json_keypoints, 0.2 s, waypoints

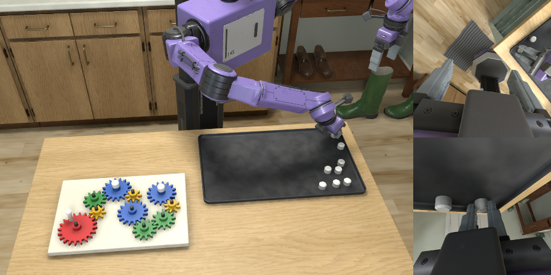R 539 55 896, 4 56 -83, -100 8 0, 21. L 556 211 1125, 0 0 -100, 0 -100 0, 94. Base. Camera 1094 -1007 1912, -55 48 -68, 66 75 -1
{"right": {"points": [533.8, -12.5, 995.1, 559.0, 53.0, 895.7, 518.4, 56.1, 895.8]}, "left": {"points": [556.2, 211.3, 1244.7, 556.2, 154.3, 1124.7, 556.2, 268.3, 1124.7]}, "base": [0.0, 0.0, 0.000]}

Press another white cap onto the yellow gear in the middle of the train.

{"right": {"points": [533.3, -13.2, 1013.0, 548.1, 53.1, 913.6, 528.2, 54.6, 913.6]}, "left": {"points": [556.1, 211.0, 1244.8, 556.1, 154.0, 1124.8, 556.1, 268.0, 1124.8]}, "base": [0.0, 0.1, 0.000]}
